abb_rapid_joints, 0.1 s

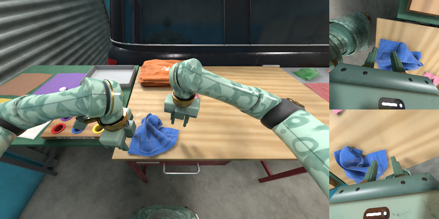R joints 84 21 -69 110 130 -139 -28, 451 -58 883, 0 0 -100, -26 -97 0, 38. L joints 85 38 -72 135 133 -132 47, 367 132 885, 0 0 -100, 100 -9 0, 38. Torso joints 220. Base. Head 0 49. Camera 197 0 1251, 66 0 -75, 0 -100 0
T_ROB_R: MoveAbsJ [84.1,20.9,-69.3,109.7,130.3,-139.3,-28.1], vmax, fine, tool0;
T_ROB_R: g_MoveTo 37.6;
T_ROB_L: MoveAbsJ [85.1,38.0,-71.8,134.9,132.7,-132.5,47.3], vmax, fine, tool0;
T_ROB_L: g_MoveTo 37.7;
Set_torso [220.2];
Set_base [0.0,0.0,0.0];
Set_head [0.0,48.7];

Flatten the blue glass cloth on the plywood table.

T_ROB_R: MoveAbsJ [80.6,20.7,-69.2,110.0,126.4,-138.8,-29.2], vmax, fine, tool0;
T_ROB_L: MoveAbsJ [81.2,38.2,-72.4,135.1,128.1,-131.9,46.1], vmax, fine, tool0;
Set_base [0.1,0.2,0.0];
Set_head [0.0,48.6];
